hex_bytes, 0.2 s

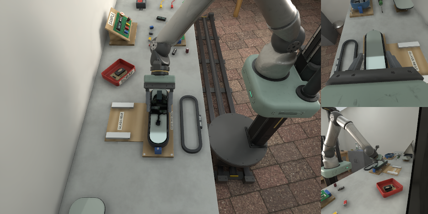R -4 626 452, -2 61 -79, -100 0 2, 68. Camera 709, 0 81 59, 100 0 0

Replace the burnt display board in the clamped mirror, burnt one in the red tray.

8717107B27F97D97F862C
